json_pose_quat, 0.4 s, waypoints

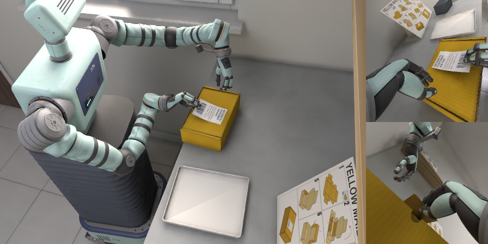R 446 92 102, 92 -20 -33, 32 -7 95, 0, tips 13 35 104, 18 44 104, 3 42 105. L 524 173 136, -24 -4 -97, -67 73 14, 12, tips 12 -27 105, 18 -52 106, 3 -52 105. Base. Camera 615 -694 952, -19 63 -76, 98 18 -9
{"right": {"position": [0.446, 0.092, 0.102], "rotation": [0.453, 0.635, 0.510, 0.363], "gripper": 0.000, "thumb": [0.013, 0.035, 0.104], "index": [0.018, 0.044, 0.104], "middle": [0.003, 0.042, 0.105]}, "left": {"position": [0.524, 0.173, 0.136], "rotation": [0.121, 0.365, -0.923, -0.027], "gripper": 0.012, "thumb": [0.012, -0.027, 0.105], "index": [0.018, -0.052, 0.106], "middle": [0.003, -0.052, 0.105]}, "base": [0.000, 0.000, 0.000]}

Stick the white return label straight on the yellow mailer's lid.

{"right": {"position": [0.447, 0.091, 0.102], "rotation": [0.449, 0.627, 0.519, 0.368], "thumb": [0.014, 0.044, 0.100], "index": [0.017, 0.038, 0.102], "middle": [0.004, 0.039, 0.103]}, "left": {"position": [0.501, 0.113, 0.119], "gripper": 0.013, "thumb": [0.013, -0.027, 0.105]}}
